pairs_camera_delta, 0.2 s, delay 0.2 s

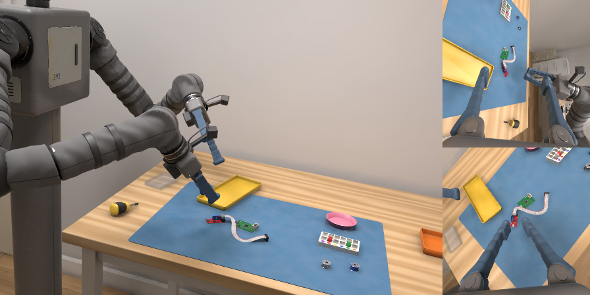R -32 114 1102, 42 64 64, 49 44 -75, 28. L -23 5 1238, 33 79 -52, -22 -48 -85, 124. Camera 548, 10 -95 -30

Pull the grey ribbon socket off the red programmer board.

R: position x=+38 y=+35 z=+61 rotation rx=-11.1 ry=+8.1 rz=+8.8 | L: position x=+26 y=+68 z=+4 rotation rx=-12.5 ry=-9.1 rz=+0.6
